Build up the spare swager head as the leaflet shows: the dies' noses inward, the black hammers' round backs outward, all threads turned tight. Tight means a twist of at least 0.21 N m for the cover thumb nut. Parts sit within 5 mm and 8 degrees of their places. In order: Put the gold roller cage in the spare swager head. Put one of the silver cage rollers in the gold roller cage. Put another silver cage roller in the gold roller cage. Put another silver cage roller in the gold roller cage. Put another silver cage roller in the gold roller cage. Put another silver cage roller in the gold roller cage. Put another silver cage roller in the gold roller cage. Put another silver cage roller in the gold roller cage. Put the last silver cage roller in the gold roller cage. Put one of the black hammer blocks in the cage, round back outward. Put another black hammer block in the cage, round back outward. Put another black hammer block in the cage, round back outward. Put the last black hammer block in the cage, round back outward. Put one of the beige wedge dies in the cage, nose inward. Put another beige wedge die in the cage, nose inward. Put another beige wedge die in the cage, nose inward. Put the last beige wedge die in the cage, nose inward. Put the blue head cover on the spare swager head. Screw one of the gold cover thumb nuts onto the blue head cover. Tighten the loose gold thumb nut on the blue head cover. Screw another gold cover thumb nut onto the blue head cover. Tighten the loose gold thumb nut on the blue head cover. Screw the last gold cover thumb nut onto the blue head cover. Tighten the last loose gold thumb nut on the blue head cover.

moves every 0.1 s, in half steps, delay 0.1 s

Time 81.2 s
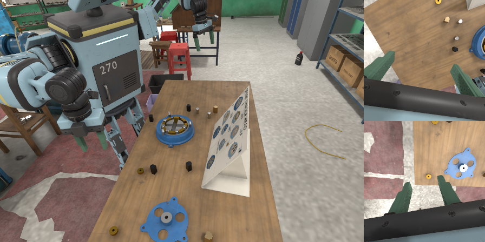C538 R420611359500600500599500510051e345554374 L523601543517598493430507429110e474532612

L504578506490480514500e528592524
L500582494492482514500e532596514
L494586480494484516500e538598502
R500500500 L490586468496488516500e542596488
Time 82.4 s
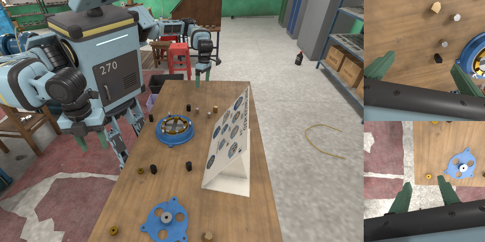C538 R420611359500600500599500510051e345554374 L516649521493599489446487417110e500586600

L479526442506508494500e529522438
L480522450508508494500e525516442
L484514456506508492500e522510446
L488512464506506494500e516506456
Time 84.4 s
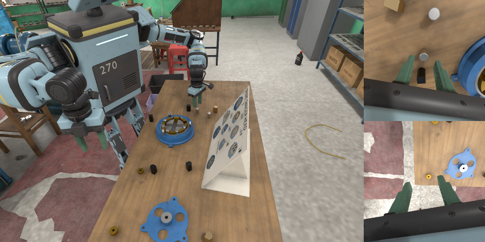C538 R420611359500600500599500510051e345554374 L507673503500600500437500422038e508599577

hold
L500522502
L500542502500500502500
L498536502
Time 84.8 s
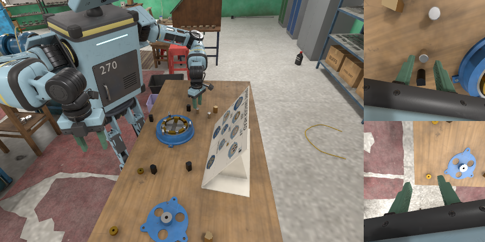C538 R420611359500600500599500510051e345554374 L507676503501600500437500422038e507600577

L500516500
L500506500
hold
hold
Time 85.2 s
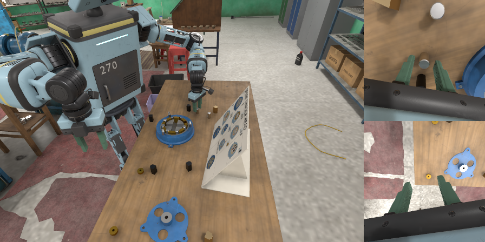C538 R420611359500600500599500510051e345554374 L507681504500600500437500422038e507602576

L500500500500500500462
hold
hold
hold
hold
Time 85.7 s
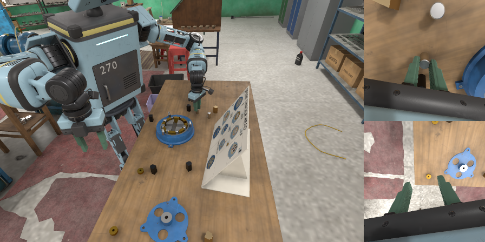C538 R420611359500600500599500510051e345554374 L507681504500600500437500422019e507602576

hold
L500482500
L500460500
L502430500
L496408498e510460510
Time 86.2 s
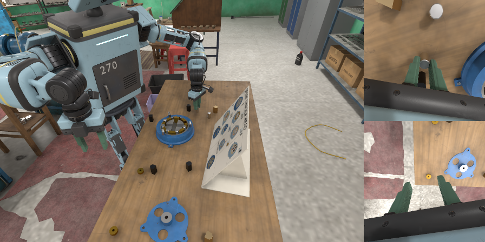C538 R420611359500600500599500510051e345554374 L507677504500600500437500422019e507600577

L480408486e514466496
L460426472e514482476
L440458455
L425480441
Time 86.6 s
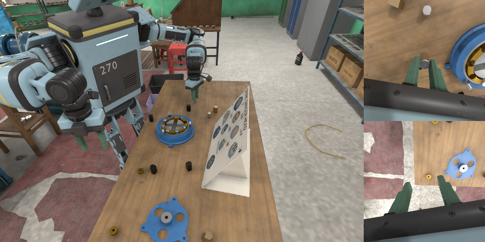C538 R420612359500600500599500510051e346554373 L502659501500600500437500422019e510594576

L417496437
L415500435
L415504435
L419512439e491528408
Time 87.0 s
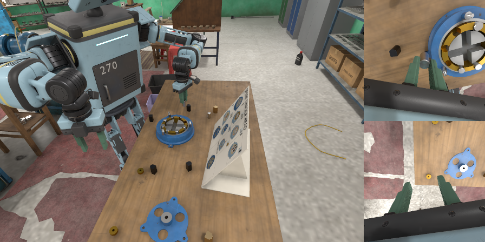C538 R420611359500600500599500510051e345554373 L485656487499600500437500422019e511600559

L440526455
L462538470
L482536486498500500500
L496522496
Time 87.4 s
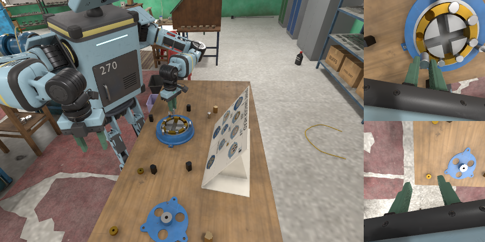C538 R420612358500600500599500510051e345554373 L472662477499600501437500422019e509606544

L500510500
hold
hold
hold
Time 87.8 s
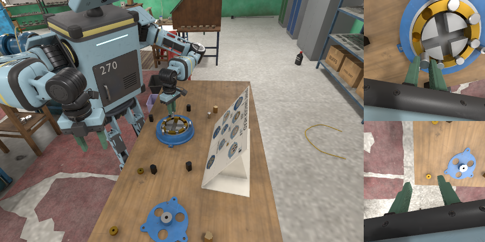C538 R420611359500600500599500510051e345554373 L471665476500600500437500422019e508608543

L498500502
L496504504
L496508506502500502500
L496508508
L496508506500500502500
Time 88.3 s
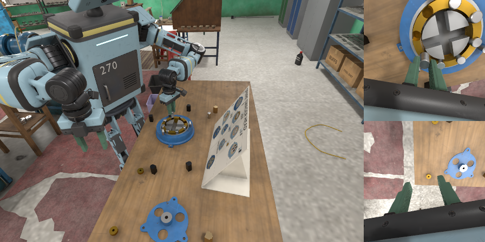C538 R420611359500600500599500510051e345554373 L470666477499600500437500422019e508608544

L498510502
L500510500
L500510500
L500512500
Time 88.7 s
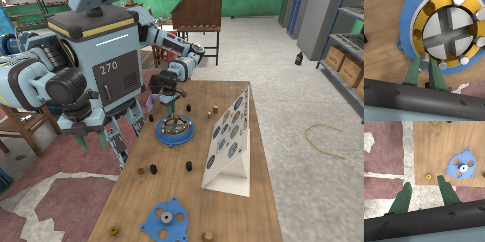C538 R420611359500600500599500510051e345554373 L470668478498600500437499422019e507609545

L500512500
L500510500
L500510500
L500512500
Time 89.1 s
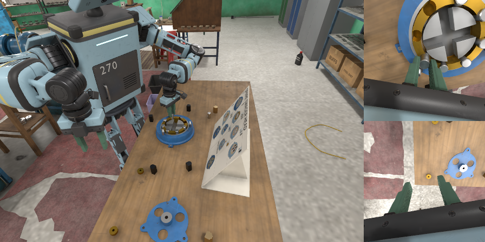C538 R420611359500600500599500510051e345554373 L470670478498600500437499422019e507610545

L500512500
L500510500
L500510500
L500508500
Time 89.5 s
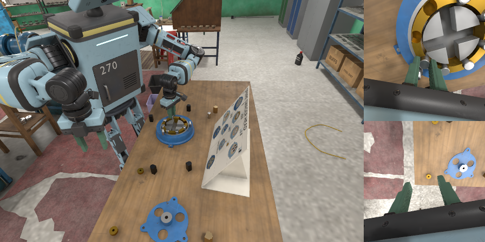C538 R420611359500600500599500510051e345554373 L470673478498600500437499422019e506611545

L500506500500500500510
hold
hold
hold
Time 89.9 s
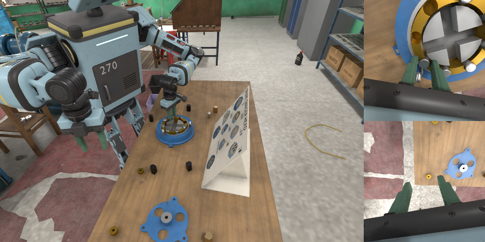C538 R420611359500600500599500510051e345554373 L470674478498600500437499422029e506612545

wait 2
L500476500
L502448500
L512420502e520458500
L528410508e524446508
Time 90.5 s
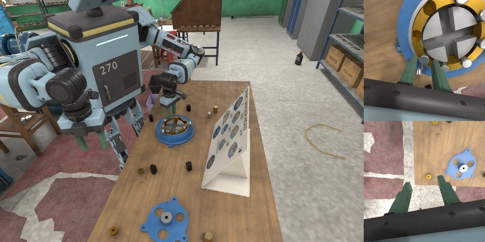C538 R420611359500600500599500510051e345554373 L470669478498600500437499422029e507610545

L568434513
L606468521502500500509
L622490525
L626496525
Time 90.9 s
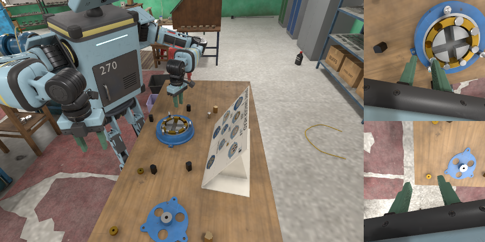C538 R420612358500600500599500510051e345554373 L484655481499600500437499422036e511600552

L626500523
L622506523500500498500
L614522521
L598544517
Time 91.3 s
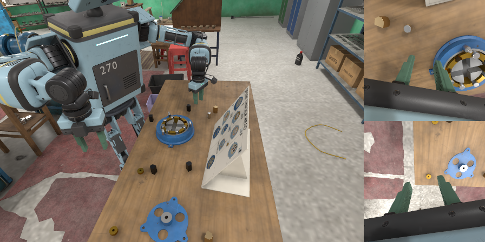C538 R420611359500600500599500510051e345554373 L511655486499600501437500422038e512595562

L556568510e496514498
L518578502498500498500
L500566498
L498546500
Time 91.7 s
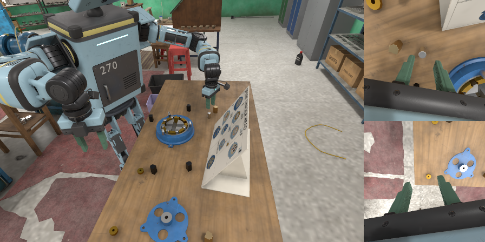C538 R420611359500600500599500510051e345554373 L525668488499600500437500422038e511598562

L500522500
L498508500
hold
hold
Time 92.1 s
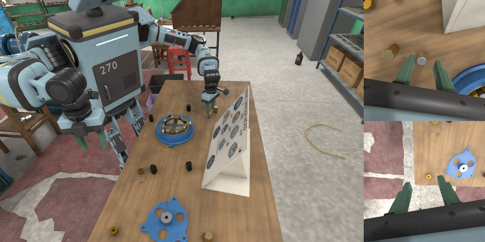C538 R420611359500600500599500510051e345554373 L525674488500600500437500422038e511601561

L496510508
L492522516
L494530514
L498530506
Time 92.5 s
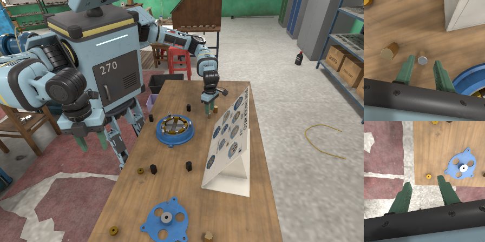C538 R420612358500600500599500510051e345554373 L524676490500600500437500422038e510602563

L500518500
hold
hold
L498500500500500500462
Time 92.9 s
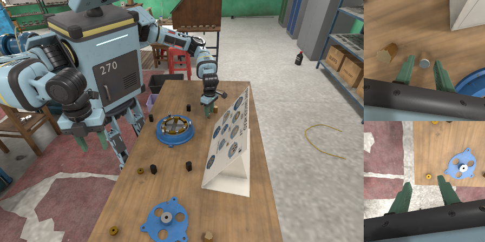C538 R420611359500600500599500510051e345554373 L524680491500600500437500422038e509603563

hold
hold
hold
hold
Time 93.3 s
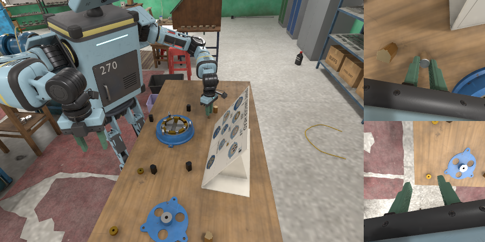C538 R420611359500600500599500510051e345554373 L523680491500600500437500422019e509604563

hold
L500484500
L500462500
L502428500
L496408500
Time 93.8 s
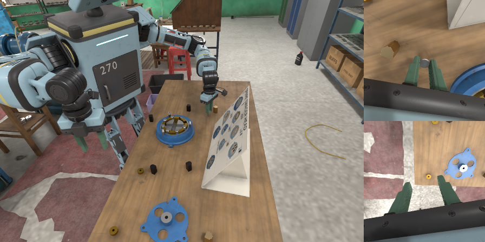C538 R420611359500600500599500510051e345554373 L523675491500600500437500422019e510602563

L478406492e512460504
L454424484502500500500
L428454475
L408482469
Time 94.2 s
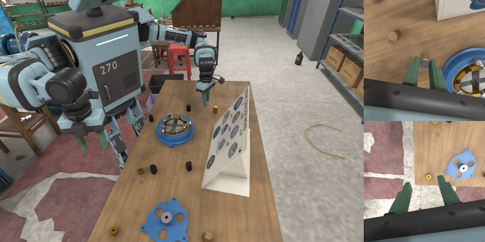C538 R420611359500600500599500510051e345554373 L517657488501600500437500422019e512595565

L400496465
L400500465
L402508465500500500500
L406516467e492522444
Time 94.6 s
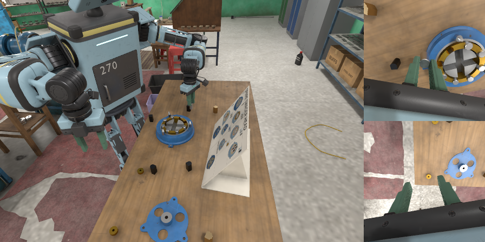C538 R420611359500600500599500510051e345554373 L495656481500600500437500422019e512598556

L432532475
L460544484
L482540494
L496522500
